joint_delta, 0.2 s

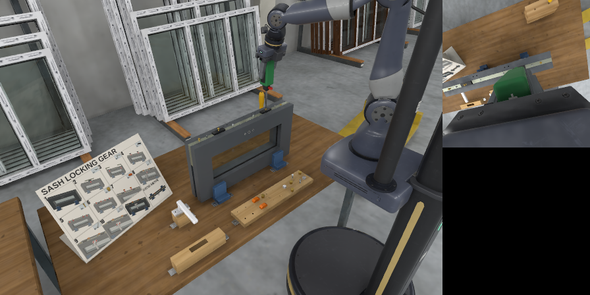R joints -25 14 87 -8 67 28, 461 162 1199, 26 -1 -97, -1 -100 1, 42. Torso joints 588. Base. Camera -336 953 1629, 67 -47 -57, -60 -80 -6

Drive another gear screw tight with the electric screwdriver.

R502503504504496499490 B500500500
